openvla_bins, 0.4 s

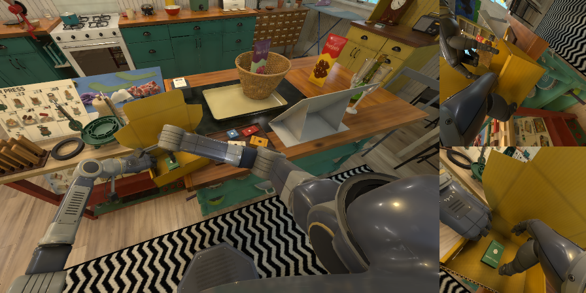R -216 20 669, -4 57 82, -51 -72 47, 84, tips 15 -3 125, 24 96 126, 6 96 126, -10 40 66, -22 40 59. L -313 94 710, 0 21 98, -92 39 -8, 3, tips 10 -37 121, 19 -56 124, 4 -55 126, -13 -56 121, -29 -56 110. Base. Head -17 51. Camera 638, 0 -62 -78

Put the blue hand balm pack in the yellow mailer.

165 106 131 135 102 89 222 128 128 128 128 128 128 128 128 128 128 128 128 128 128 128 128 128 128 128 128 128 0 128 128 128 128 128 128 128 128 128 128 128 128 128 128 128 128 128 128 128 128
